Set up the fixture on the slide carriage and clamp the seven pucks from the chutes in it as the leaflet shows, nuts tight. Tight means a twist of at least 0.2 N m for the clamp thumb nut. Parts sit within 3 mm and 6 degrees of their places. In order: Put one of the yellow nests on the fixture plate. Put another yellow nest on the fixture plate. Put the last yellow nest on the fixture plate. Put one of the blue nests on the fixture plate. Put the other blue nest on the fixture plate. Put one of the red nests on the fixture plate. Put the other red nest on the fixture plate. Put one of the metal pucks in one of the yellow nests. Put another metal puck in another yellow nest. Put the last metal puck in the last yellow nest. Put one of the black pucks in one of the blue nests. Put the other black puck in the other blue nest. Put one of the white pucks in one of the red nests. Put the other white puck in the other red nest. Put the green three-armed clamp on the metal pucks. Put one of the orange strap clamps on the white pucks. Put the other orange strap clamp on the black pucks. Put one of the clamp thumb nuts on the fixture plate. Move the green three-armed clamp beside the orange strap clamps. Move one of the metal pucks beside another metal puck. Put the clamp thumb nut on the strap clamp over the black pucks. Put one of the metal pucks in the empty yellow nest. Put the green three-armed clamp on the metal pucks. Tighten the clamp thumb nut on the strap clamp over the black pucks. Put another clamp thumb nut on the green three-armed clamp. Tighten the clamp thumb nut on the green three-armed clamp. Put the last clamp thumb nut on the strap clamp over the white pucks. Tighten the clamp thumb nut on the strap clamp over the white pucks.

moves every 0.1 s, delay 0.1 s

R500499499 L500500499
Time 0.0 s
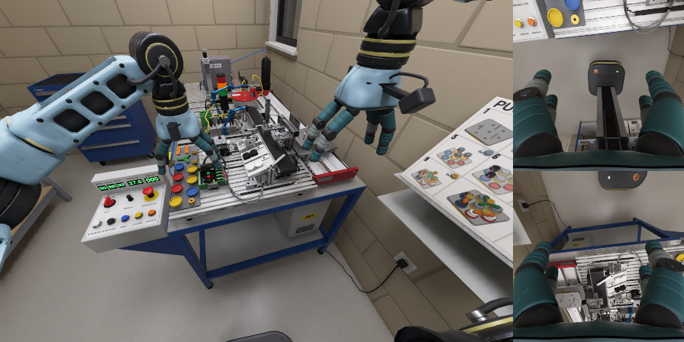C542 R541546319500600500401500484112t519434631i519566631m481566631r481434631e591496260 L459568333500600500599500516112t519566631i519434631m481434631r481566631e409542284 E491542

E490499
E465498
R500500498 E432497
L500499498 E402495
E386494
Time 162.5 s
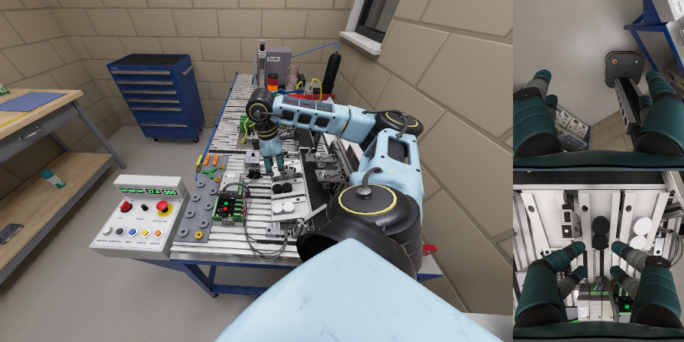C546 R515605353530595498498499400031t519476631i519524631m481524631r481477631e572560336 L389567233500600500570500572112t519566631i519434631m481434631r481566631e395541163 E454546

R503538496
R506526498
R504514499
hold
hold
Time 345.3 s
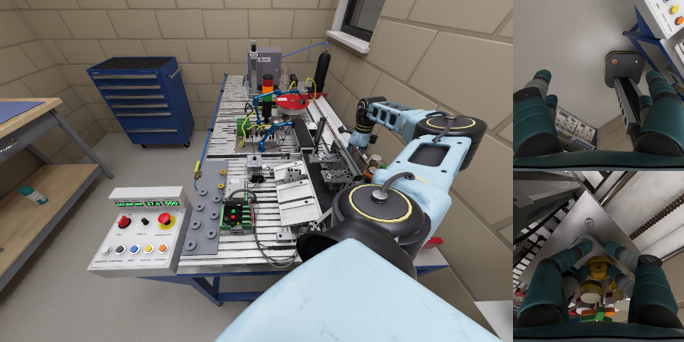C546 R604622389509599491567500574010t519487631i519513632m481519632r481481632e591551319 L389567233500600500570500572112t519566631i519434631m481434631r481566631e394541163 E454546

Rt500506500i500494500
Rt500506500i500494500
Rt500502499i500498499m500497499r500502499
Rt500503497i500494496m500491497r500509497
Rt500508495i500487492m500484494r500516494
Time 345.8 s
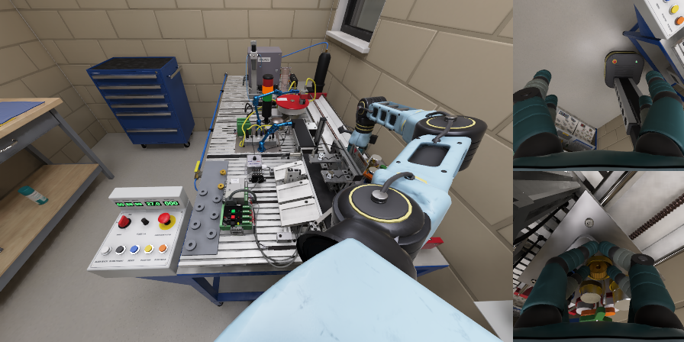C546 R604622389509599491567500574000t519493631i519507631m481518631r481481631e591551319 L389567233500600500570500572112t519566631i519434631m481434631r481566631e394541163 E454546

Rt500513493i500480489m500477490r500523490
Rt500507497i500489495m500485495r500515495
Rt500501500i500498499m500495498r500505498
Rt500499500i500499499
Ri500499499m500495498r500505499
hold
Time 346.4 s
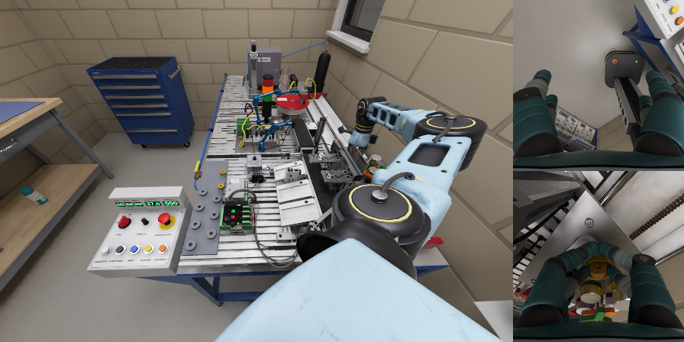C546 R604623389509599491567500574000t519493630i519507630m481518631r481481631e591551319 L389567233500600500570500572112t519566631i519434631m481434631r481566631e394541163 E454546

hold
R500498499i500498499
R500497499500500501500r500506498
R501496498502500503500t500502499
R501496497505500505500t500502499i500497499
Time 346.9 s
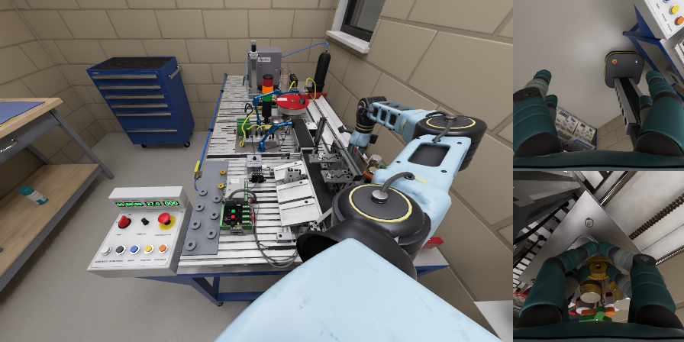C546 R604622389508599492567501574000t519493630i519507630m481518631r481481631e591551319 L389567233500600500569500572112t519566631i519434631m481434631r481566631e394541163 E454546

R502496496508500508500t500502500
R502496496510500510500
R503495496511500512500
R503495496512500513500
R503495495513500514500i500497499
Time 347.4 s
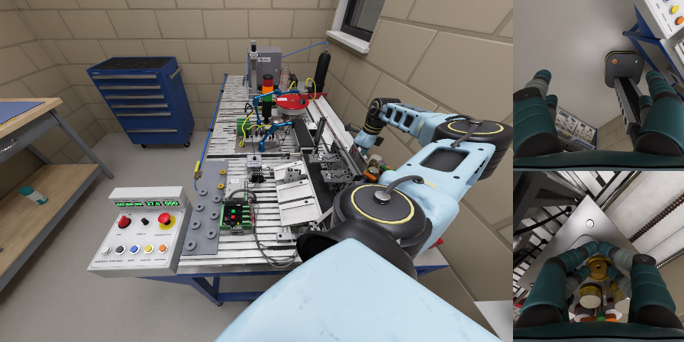C546 R604621388494600505567500574000t519493630i519507630m481518631r481481631e597550311 L389566233500600500569500572112t519566631i519434631m481434631r481566631e394541163 E454546

R504495495513500515500
R504496495514500515500e513511474
R504496495514500515500
R504497495514500515500
R504498494513500515500
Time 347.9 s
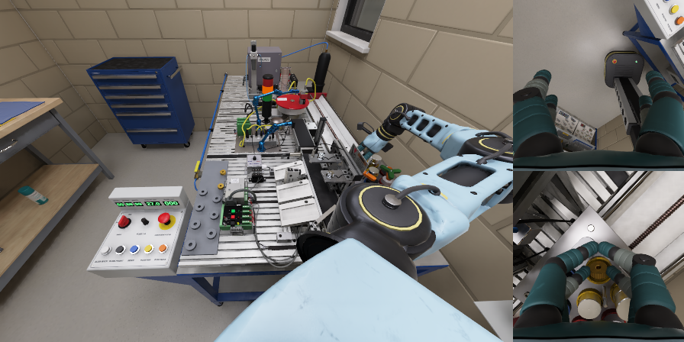C546 R605619387473593525567500574000t519493630i519507630m481518631r481482631e602553301 L389566234500600500569500572112t519566631i519434631m481434631r481566631e394541163 E454546

R504498495512500514500
R503498495511500512500
R503499495510500510500
R502499496508500509500
R502499497505500506500
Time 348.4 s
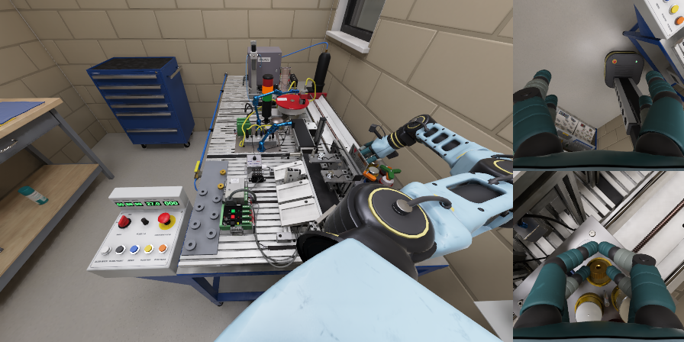C546 R606619386458582538567500574000t519493630i519507630m481518631r481482631e603559295 L389566234500600500570500572112t519566631i519434631m481434631r481566631e394541163 E454546

R501499498
R500499499501500501500
hold
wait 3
R499499499498500498500
R498499500496500495500
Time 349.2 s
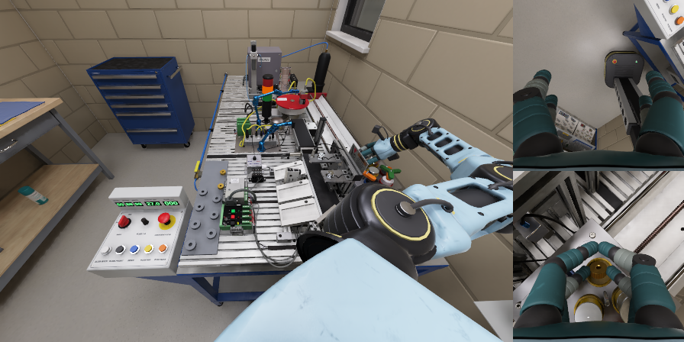C546 R606619386456580540567500574000t519493630i519507630m481518631r481482631e604560294 L389566234500600500570500572112t519566631i519434631m481434631r481566631e394541163 E454546

R497500501494500494500
R497500501494500493500
hold
hold
hold
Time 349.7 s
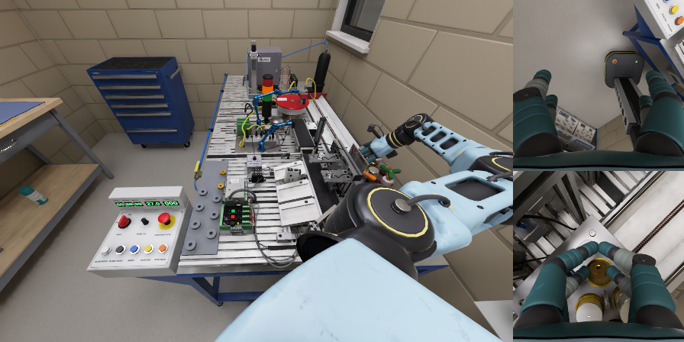C546 R606619387462586534567500574000t519493630i519507630m481518631r481482631e603557296 L389566234500600500570500572112t519566631i519434631m481434631r481566631e394541163 E454546

hold
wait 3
Rt500498500i500501500m500496499r500504499
Rt500491501i500509501m500501500r500499500
Rt500485501i500515501m500505500r500496500
Rt500486501i500515501m500506500r500495500
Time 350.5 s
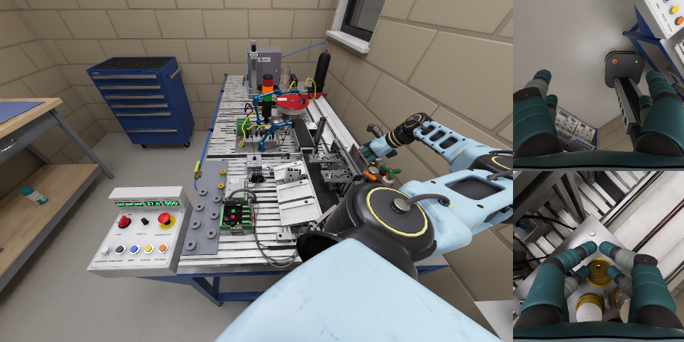C546 R606619387462586534567500574012t519485631i519514631m481519631r481480631e603557296 L389566234500600500570500572112t519566631i519434631m481434631r481566631e394541163 E454546

Rt500491500
Rm500502500
hold
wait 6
R499499499497500497500t500502499i500497499m500497499r500503499
R499500500495500494500t500506499i500491498m500492498r500509498
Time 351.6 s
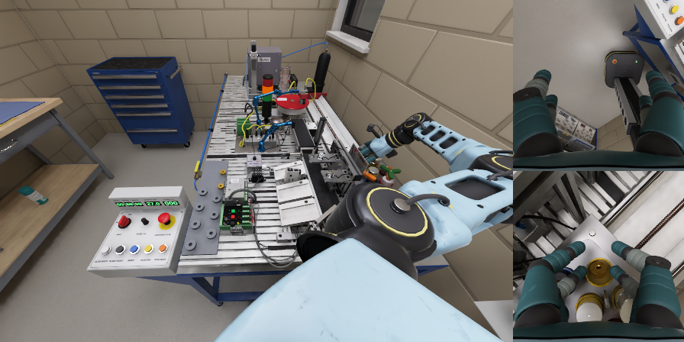C546 R606619387463587533567500574030t519477631i519523631m481523631r481477631e603557297 L389566234500600500570500572112t519566631i519434631m481434631r481566631e394541163 E454546

R498500501492500491500t500503499i500496499m500496499r500504499
R497500501490500490500t500499501i500501501m500501501r500499501
R497501501489500488500i500504501
R497501501488500487500r500497501
R497502502487500485500r500499500
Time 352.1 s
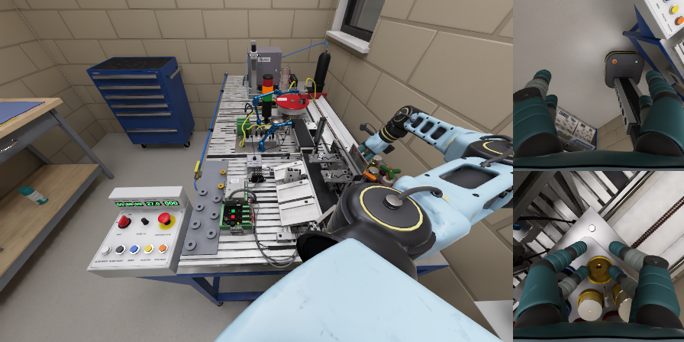C546 R605620387477595521567500574027t519478631i519521631m481521631r481478631e601552303 L389566234500600500570500572112t519566631i519434631m481434631r481566631e394541163 E454546

R497502502487500485500
R497502501487500485500
R497503500487500485500
R498503500487500486500
R498503501488500487500
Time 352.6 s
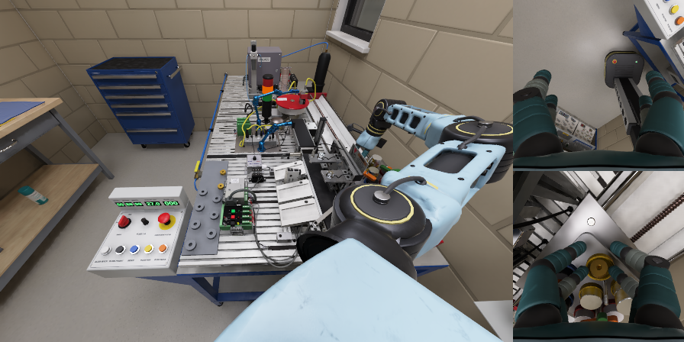C546 R605621388498600502567500574028t519478632i519522631m481522631r481478631e596549313 L389566234500600500570500572112t519566631i519434631m481434631r481566631e394541163 E454546

R499503500490500489500
R499502500492500490500
R499501499
hold
R500499499499500499500
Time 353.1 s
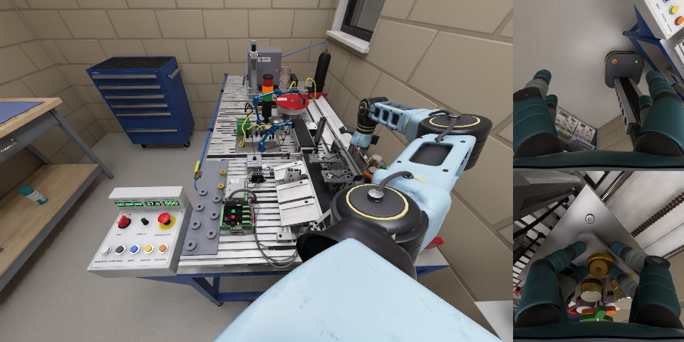C546 R605622388510599491567500574028t519478632i519522631m481522631r481478631e592550318 L389566233500600500570500572112t519566631i519434631m481434631r481566631e394541163 E454546

hold
R500499499
hold
Rt500506500i500495500m500494500r500505500
R500499498
Rt500506500i500495500m500494500r500505500
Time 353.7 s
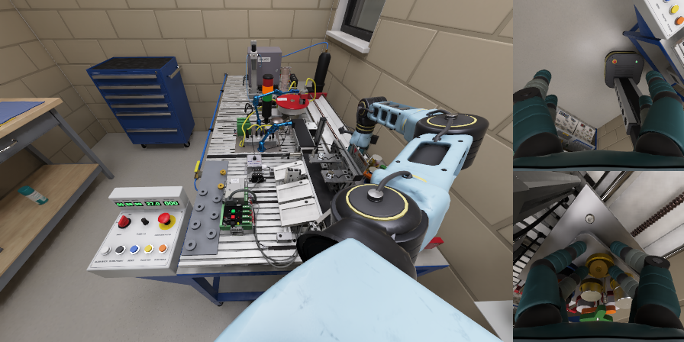C546 R605622388510599490567500574024t519481632i519520631m481520631r481480631e591550319 L389566233500600500569500572112t519566631i519434631m481434631r481566631e394541163 E454546

Rt500506500i500495500m500499500r500501500
Rt500506499i500495500m500500499r500500499
Rt500506499i500495500
Rt500506500i500495500
Ri500495500
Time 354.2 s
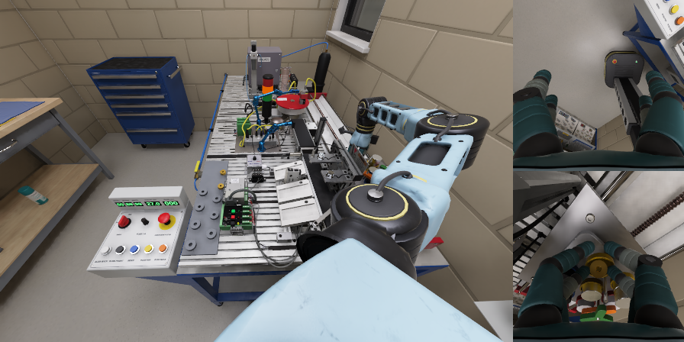C546 R605622388510599490567500574007t519490631i519513631m481519631r481480631e591550319 L389566233500600500569500572112t519566631i519434631m481434631r481566631e394541163 E454546

Rt500505500i500495500r500499500
Ri500495500
Ri500495500
Rt500502499i500496498m500496499r500504499
Rt500503499i500496498m500495499r500505499
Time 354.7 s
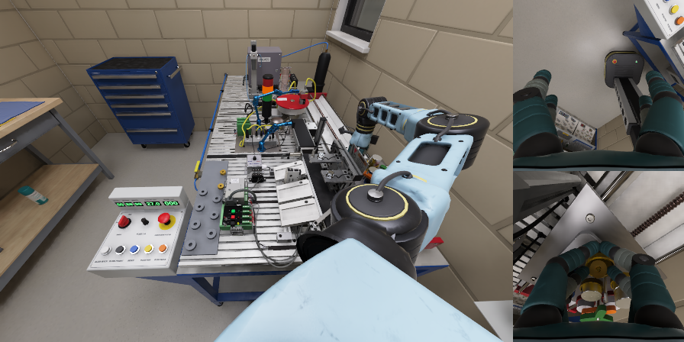C546 R605622388510599490567500574000t519494631i519508632m481519631r481480631e591550319 L389566233500600500570500572112t519566631i519434631m481434631r481566631e394541163 E454546

hold
Rt500504499i500495498m500495499r500505499
hold
hold
Rt500503498
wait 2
R500498499i500496498
R500497499t500502499
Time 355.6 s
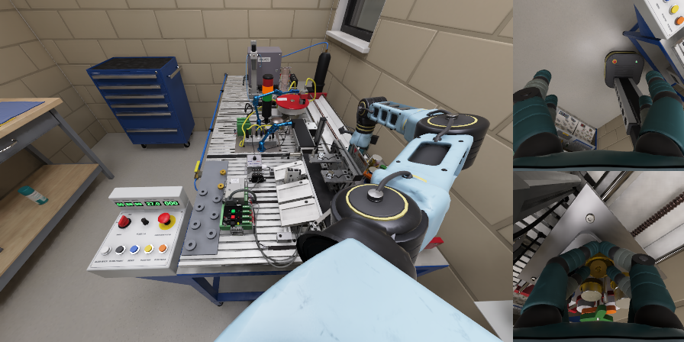C546 R605622388510599490567500574000t519495631i519508631m481518631r481481631e591550319 L389566233500600500570500572112t519566631i519434631m481434631r481566631e394541163 E454546

R500497499502500502500
R501496498505500505500
R501496497508500508500
R502495497510500510500e513499483
R502495497511500512500e514502480
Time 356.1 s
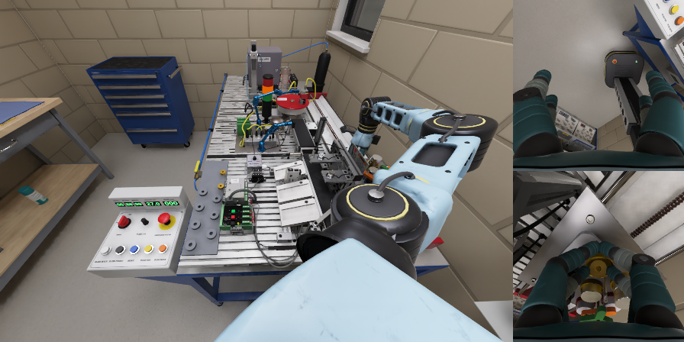C546 R605621388504600496567500574000t519495631i519508631m481518631r481481631e594549315 L389566233500600500570500572112t519566631i519434631m481434631r481566631e394541163 E454546

R502495498511500513500
R502496498512500513500i500497498
R502497497513500514500
R502497496513500514500
R502497496513500514500
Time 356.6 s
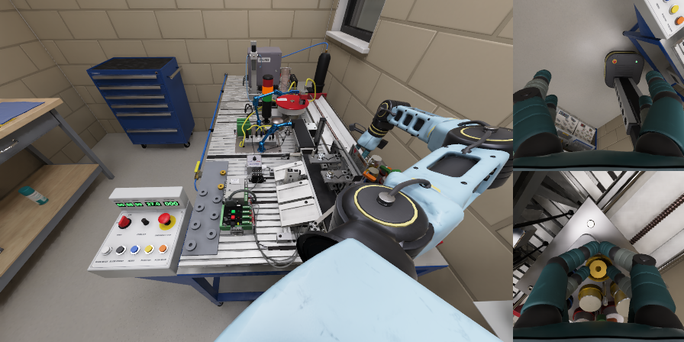C546 R605621388486598513567500574000t519495631i519508631m481518631r481481631e599551306 L389567233500600500570500572112t519566631i519434631m481434631r481566631e394541163 E454546

R503497497512500513500
R503498497511500512500
R503498497509500511500
R502499497508500509500
hold
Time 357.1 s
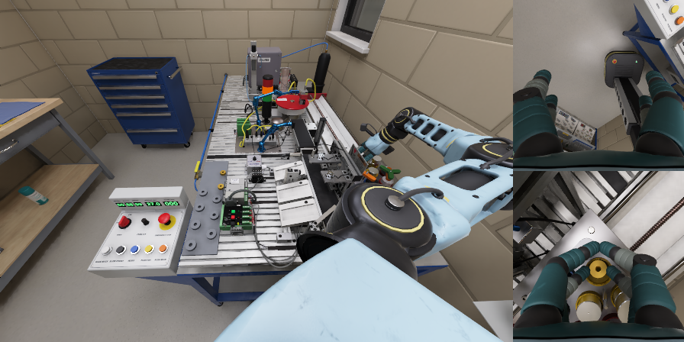C546 R605620387469591528567500574000t519495631i519508630m481518631r481481631e602555299 L389567234500600500570500572112t519566631i519434631m481434631r481566631e394541163 E454546

R500499498503500503500
hold
hold
hold
R501499499
R501500499
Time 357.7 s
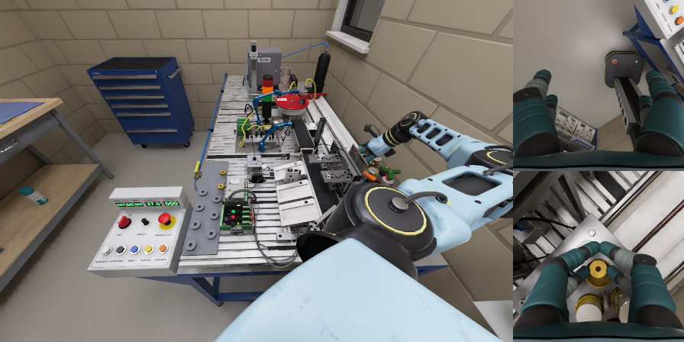C546 R605620387465588531567500574000t519495631i519508630m481518631r481481631e603556298 L389567234500600500570500572112t519566631i519434631m481434631r481566631e394541163 E454546

Rt500496500i500501500m500498499r500502499
Rt500487501i500510501m500502500r500498500
Rt500482500i500516500m500505500r500496500
Rt500485500i500514500m500505500r500496500
Ri500509500m500504500
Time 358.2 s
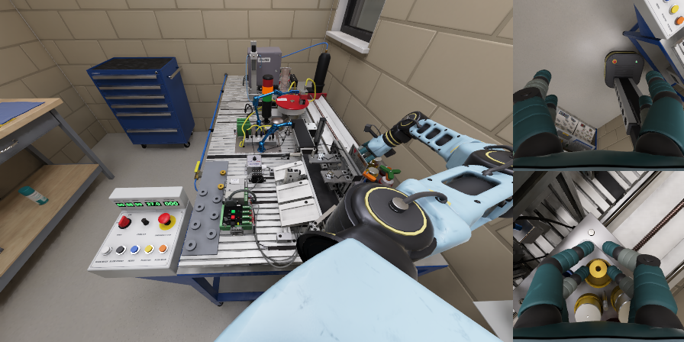C546 R606620387465588531567500574021t519481631i519518631m481521631r481479631e602556299 L389567234500600500570500572112t519566631i519434631m481434631r481566631e394541163 E454546

hold
Rt499500500i500501500
Rt500501500
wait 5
R499499499497500497500t500502499i500497499m500496499r500503499
R499499500494500493500t500507498i500489497m500488497r500511497
